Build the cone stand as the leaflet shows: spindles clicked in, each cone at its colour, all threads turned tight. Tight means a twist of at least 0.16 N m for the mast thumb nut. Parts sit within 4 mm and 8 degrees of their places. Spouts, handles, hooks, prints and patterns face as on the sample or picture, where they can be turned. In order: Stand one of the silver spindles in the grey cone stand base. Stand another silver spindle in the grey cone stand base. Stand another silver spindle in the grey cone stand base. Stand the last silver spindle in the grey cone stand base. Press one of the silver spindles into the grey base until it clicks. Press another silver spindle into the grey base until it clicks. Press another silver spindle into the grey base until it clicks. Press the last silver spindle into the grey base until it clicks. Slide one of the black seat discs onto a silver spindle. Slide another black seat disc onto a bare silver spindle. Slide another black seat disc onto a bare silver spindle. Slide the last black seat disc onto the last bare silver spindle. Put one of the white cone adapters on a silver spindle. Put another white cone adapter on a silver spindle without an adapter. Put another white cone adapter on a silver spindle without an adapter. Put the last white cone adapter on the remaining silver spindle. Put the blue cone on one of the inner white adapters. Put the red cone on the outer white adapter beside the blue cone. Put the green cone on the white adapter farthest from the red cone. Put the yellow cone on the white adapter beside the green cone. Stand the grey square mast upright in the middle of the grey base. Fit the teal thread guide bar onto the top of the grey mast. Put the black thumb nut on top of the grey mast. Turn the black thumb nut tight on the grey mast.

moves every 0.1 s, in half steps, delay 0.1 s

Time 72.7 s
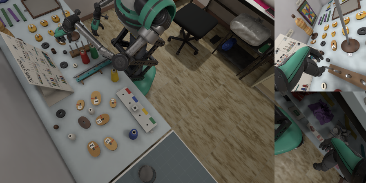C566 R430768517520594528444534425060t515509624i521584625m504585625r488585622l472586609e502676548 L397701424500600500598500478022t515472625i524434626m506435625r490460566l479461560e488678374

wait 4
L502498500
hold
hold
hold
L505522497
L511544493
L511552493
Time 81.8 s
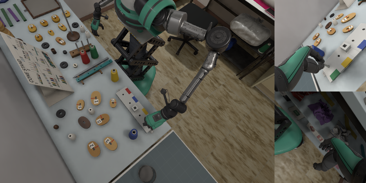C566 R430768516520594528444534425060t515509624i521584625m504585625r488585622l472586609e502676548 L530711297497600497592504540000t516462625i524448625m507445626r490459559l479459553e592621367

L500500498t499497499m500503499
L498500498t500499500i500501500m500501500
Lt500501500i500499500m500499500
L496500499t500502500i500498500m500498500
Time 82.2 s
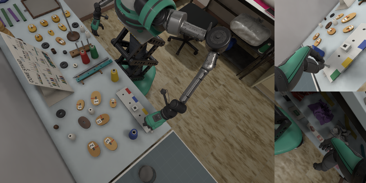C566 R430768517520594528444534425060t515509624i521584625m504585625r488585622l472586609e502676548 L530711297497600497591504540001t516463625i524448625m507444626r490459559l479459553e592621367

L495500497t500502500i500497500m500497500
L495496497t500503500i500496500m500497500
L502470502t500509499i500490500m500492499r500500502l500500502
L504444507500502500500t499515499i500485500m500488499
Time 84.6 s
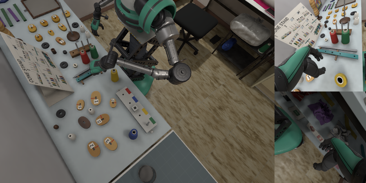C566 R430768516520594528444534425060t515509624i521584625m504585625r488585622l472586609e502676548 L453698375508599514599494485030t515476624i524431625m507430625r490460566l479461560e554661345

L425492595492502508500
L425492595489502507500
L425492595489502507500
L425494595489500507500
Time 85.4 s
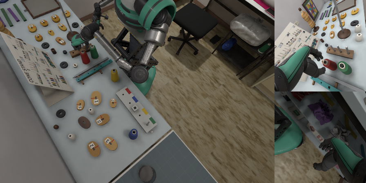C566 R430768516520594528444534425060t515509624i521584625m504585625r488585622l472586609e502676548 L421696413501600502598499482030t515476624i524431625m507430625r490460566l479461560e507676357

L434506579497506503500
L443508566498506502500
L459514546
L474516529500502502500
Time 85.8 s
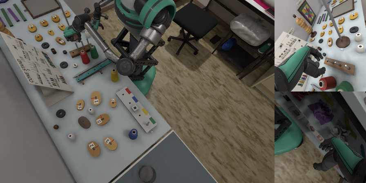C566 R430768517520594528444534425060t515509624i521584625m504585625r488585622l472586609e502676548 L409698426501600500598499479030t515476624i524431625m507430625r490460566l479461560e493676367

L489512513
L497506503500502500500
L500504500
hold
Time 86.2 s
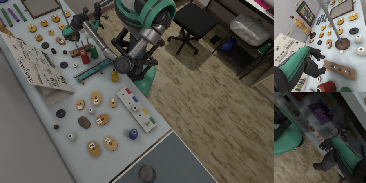C566 R430768516520594528444534425060t515509624i521584625m504585625r488585622l472586609e502676548 L408700428501600500597499478030t515476624i524431625m507430625r490460566l479461560e492676368

hold
hold
hold
L498524502t500496500i500504500m500504500
L495548505t500497500i500502500m500501500r500500499l500500499
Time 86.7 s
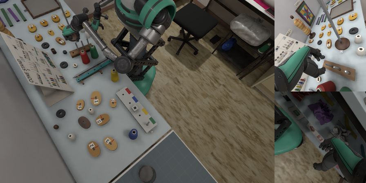C566 R430768517520594528444534425060t515509624i521584625m504585625r488585622l472586609e502676548 L408701428500600500597500478029t515475624i524431625m507431625r490460566l479461560e492677368

L497556505t500499500m500501500r499500500l500500499
L497544503500500502500t499500500i500501500m500501500l501500500
L500534500t500496499i500503499m500503499r500500499l500500499
L500526500t500501500i500500501m499500500r500500501l500500501
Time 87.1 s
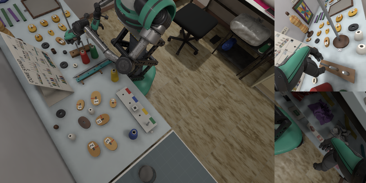C566 R430768517520594528444534425060t515509624i521584625m504585625r488585622l472586609e502676548 L407711429500600500597500478024t515473624i524434625m507433625r490460566l479461559e494680370

L500514500t501496500i500502500m500501500r500500499l500500499
Lt500501501i500500501m500501501r500500501l500500501
Lt500498500i500502499m500501500
Lt500501500i500499500m500501500
Li500499500
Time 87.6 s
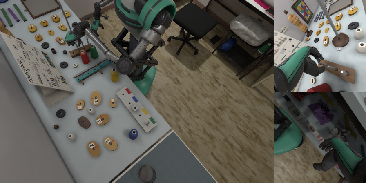C566 R430768517520594528444534425060t515509624i521584625m504585625r488585622l472586609e502676548 L407713429500600500597500478022t515471624i524434625m506435625r490460566l478461560e495681370

Lt500496500i500504500m500504500
Lt500496500
Li500505500m500504500
Lt500497500i500505500m500504500
Lt500497500i500505500m500504500
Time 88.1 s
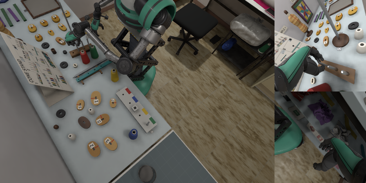C566 R430768517520594528444534425060t515509624i521584625m504585625r488585622l472586609e502676548 L407713429500600500597500478013t515467624i524440625m506439625r490460566l478461560e495681370

Lt500497500i500505500m500505500
Lt500497500i500505500m500505500
Lt500497500i500505500m500505500
Lt499496500i500505500m500505500
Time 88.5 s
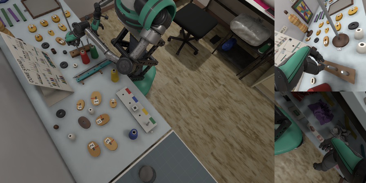C566 R430768517520594528444534425060t515509624i521584625m504585625r488585622l472586609e502676548 L407713429500600500597500478004t516464624i524446626m506445625r490460566l478461560e495681370

Lt499500500i500501500m500501500
Lt500495499i499502499m500502499r500500499l501500499
Lt501493497i499502498m500502498r500500497l501500497
L500494500t501491498i499503499m500504498
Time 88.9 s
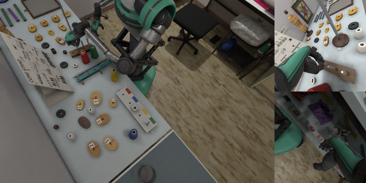C566 R430768517520594528444534425060t515509624i521584625m504585625r488585622l472586609e502676548 L407713429500600500597500478001t515463624i524448625m507445625r490460565l479461559e495681370

L502484500t500493498i499504499r500500497
L500472500t500496499i500503499r500500497l500500497
L500468500
L500464490500498500500i500502499r500499498l500499498
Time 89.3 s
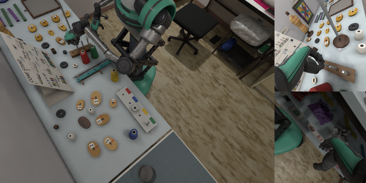C566 R430768517520594528444534425060t515509624i521584625m504585625r488585622l472586609e502676548 L407709429500600500597500478000t516463624i524449625m507446625r490460561l479461555e494680369

L501462469500496500500i499501500
L505468439500494500500
L510478411500492500500e534482453
L519488393500492500500
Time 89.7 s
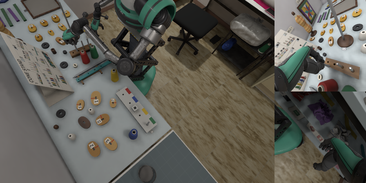C566 R430768517520594528444534425060t515509624i521584625m504585625r488585622l472586609e502676548 L408703418500600500598500481001t516463624i523449625m507446625r490459560l479460554e497677364

L525492386500492500500
L536494387500492500500
L545494391498492498500
L554492393498494498500
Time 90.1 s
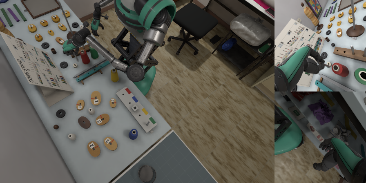C566 R430768516520594528444534425060t515509624i521584625m504585625r488585622l472586609e502676548 L415701395500600499599500487001t516463624i523449625m507446625r490459560l479460554e512674353

L561488398498494500500
L570486404500494500500r500499499
L576484409500494500500e601462467
L580482412498492498500t499494498m499504498
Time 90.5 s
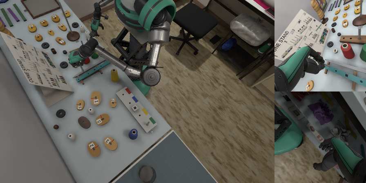C566 R430768516520594528444534425060t515509624i521584625m504585625r488585622l472586609e502676548 L429698376499600499600501491001t516463624i523449625m507446625r490459560l479460554e531669346

L583480415498492498500t499495499
L586482421500492498500
L589482422500490500500t500494498l500499499
L591482424500488500500t500493497i500502499m500505498r500499499
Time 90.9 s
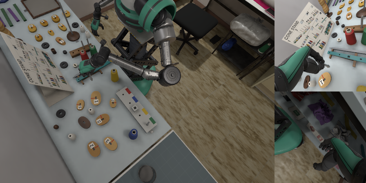C566 R430768516520594528444534425060t515509624i521584625m504585625r488585622l472586609e502676548 L447695359499600498600501497000t515463624i523449625m506446625r490459560l479460554e553658344

L594484425502486500500r500499498
L594486427502486500500t500495499i500501500
L595488429502484498500r499500500
L596490429502484498500
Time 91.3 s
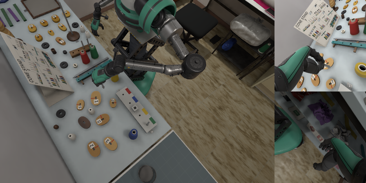C566 R430768516520594528444534425060t515509624i521584625m504585625r488585622l472586609e502676548 L466691345499600498600501507000t516463624i524449626m506446625r490458558l478459553e574636349

L599494430502482498500m500504498r500501501e567388559
L599498430502482500500
L599504430502480500500
L599510430502480498500t499494498
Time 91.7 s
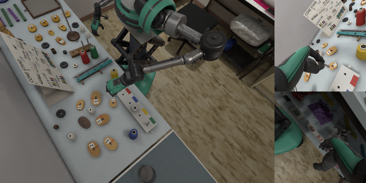C566 R430768517520594528444534425060t515509624i521584625m504585625r488585622l472586609e502676548 L486691331499600499598501520000t516463625i524449626m507446625r490459559l478459553e585617361

L597516433502480498500m499505498
L596524435502482500500
L594532437500484500500i500502499
L586536445500486498500
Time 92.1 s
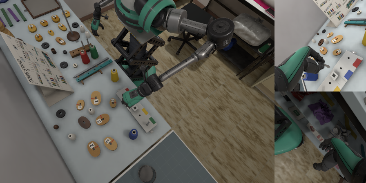C566 R430768517520594528444534425060t515509624i521584625m504585625r488585622l472586609e502676548 L506695318499600500595501533000t516462624i524449626m506446626r490459559l478459553e591613369

L572540455500488498500r500499499
L550538468502490500500t499493498
L530532479500494500500i499501500l500500499
L514522491500496498500
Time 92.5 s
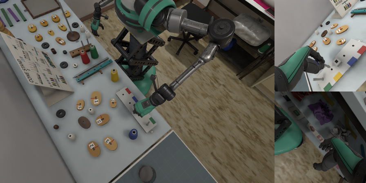C566 R430768516520594528444534425060t515509624i521584625m504585625r488585622l472586609e502676548 L517703311500600500592500539000t516462624i524449625m506446626r490458558l478459553e593615370

L505512497m500506497r500500499
L502504500
hold
hold
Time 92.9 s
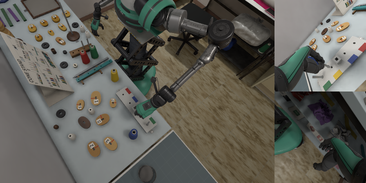C566 R430768516520594528444534425060t515509624i521584625m504585625r488585622l472586609e502676548 L518704310501600500592500540000t516462624i524449626m506446626r490458558l478459552e592615370

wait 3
L501504506499500504500
L504508509500500508500
L505510511500500508500
L504508507499500506500
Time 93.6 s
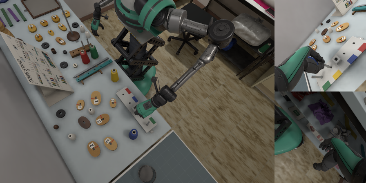C566 R430768516520594528444534425060t515509624i521584625m504585625r488585622l472586609e502676548 L519706311497600499592503540000t516462624i524449626m506446626r490458558l478459552e594617371

L501508504
L500508498
L499508496
L499508496
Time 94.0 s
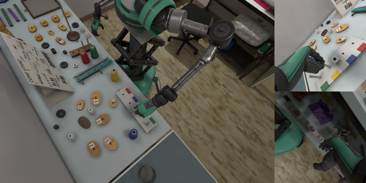C566 R430768517520594528444534425060t515509624i521584625m504585625r488585622l472586609e502676548 L519707312495600499591505540000t516462624i524449626m506446626r490458558l478459552e594618371

L500508498
L500508500
L500508500
L500510500
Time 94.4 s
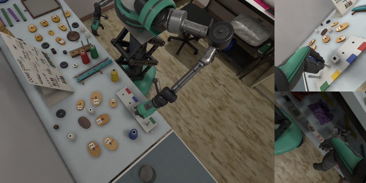C566 R430768516520594528444534425060t515509624i521584625m504585625r488585622l472586609e502676548 L519709311495600499591505540000t516462624i524449626m506446626r490458558l478459552e594619370

L500512500
L500510500
L500506500
hold
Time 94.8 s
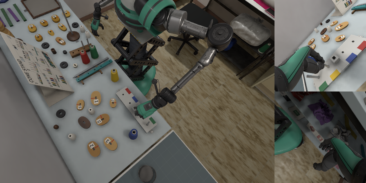C566 R430768516520594528444534425060t515509624i521584625m504585625r488585622l472586609e502676548 L519711311495600499591505540000t516462624i524449626m506446626r490458558l478459552e593620369

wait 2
Lt500496499i500501500m500503499
L498500500t500501500i500501500m500501500
L496500499i500499500m500499500
Lt500502500i500497500m500498500
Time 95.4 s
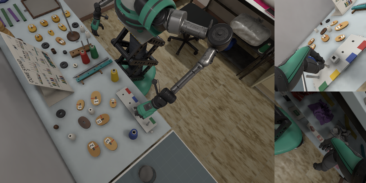C566 R430768516520594528444534425060t515509624i521584625m504585625r488585622l472586609e502676548 L519712311495600499591505540001t516463625i524449626m507445626r490458558l478459552e593620369

L496498499t500502500m500497500
L496494499t500503500i500496500m500497500
L500472500t500507500i500488500m500492499r500501502l500501502
L504448507t500512499i500484499m500488499r500503504l501502503
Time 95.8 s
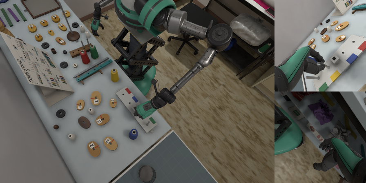C566 R430768516520594528444534425060t515509624i521584625m504585625r488585622l472586609e502676548 L518711311495600499591505540007t516466625i524446626m507442626r490458558l478459552e593619369

L484438528500506498500t499510500i500487500r500502507l501502503
L456446551502512498500t499505500l501502503
L434466569505518497500
L425484577507520496500r500500502l500500502
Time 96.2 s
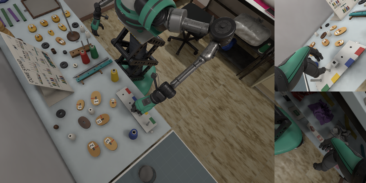C566 R430768517520594528444534425060t515509624i521584625m504585625r488585622l472586609e502676548 L513700318496600500593504535030t515476625i524431626m507431625r490460564l479462556e593613372

L421498584511522495500
L421502584511524495500l500500501
L421502584513524495500l500500501
L421502584511524495500l500500501
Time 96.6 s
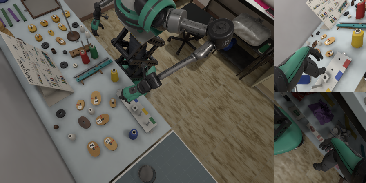C566 R430768516520594528444534425060t515509624i521584625m504585625r488585622l472586609e502676548 L496699334500600507598498520030t515476625i524431626m507431625r490460566l478462558e588615364

L423502583511522495500
L423502585510522498500l501499501
L423498585510520498500
L424496587508518500500
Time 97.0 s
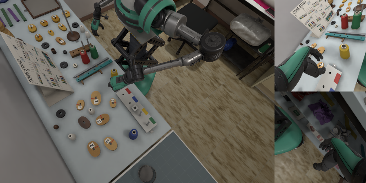C566 R430768516520594528444534425060t515509624i521584625m504585625r488585622l472586609e502676548 L481700352505599514600494504030t515476625i524431626m507431625r490460566l479461559e580627354

L426494589504514501500
L428494588500514502500
L428492590498512502500
L428492590497510503500
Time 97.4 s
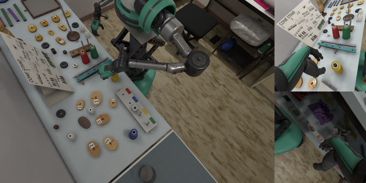C566 R430768516520594528444534425060t515509624i521584625m504585625r488585622l472586609e502676548 L465699369507598516600494493030t515476625i524431626m507431625r490460566l479461559e567647346

L429490594495508505500
L429490594493506506500
L431490594491504506500
L431492594489504507500
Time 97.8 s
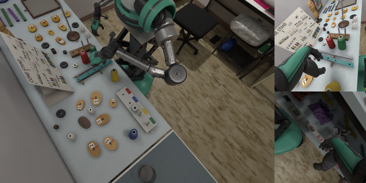C566 R430768516520594528444534425060t515509624i521584625m504585625r488585622l472586609e502676548 L451697388505599513599496488030t515476625i524431626m507431625r490460566l479461559e545665344

L432494596489504507500
L432494596491506506500
L434494595491506506500e377526538
L434496595493506504500e381516546
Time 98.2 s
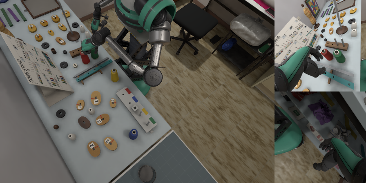C566 R430768516520594528444534425060t515509624i521584625m504585625r488585622l472586609e502676548 L436696407502600506599499485030t515476625i524431626m507431625r490460566l479461559e520674350

L434500595493506504500e389510552
L435504591495506503500
L444506578497506503500
L453510564498506502500
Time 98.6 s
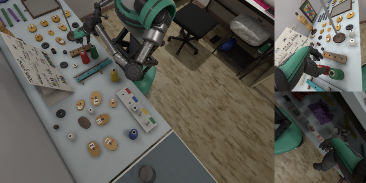C566 R430768517520594528444534425060t515509624i521584625m504585625r488585622l472586609e502676548 L423697425501600500598500481030t515476625i524431626m507431625r490460566l479461559e499675361

L469514544500506502500
L482516527
L492512512
L497506503500500500500
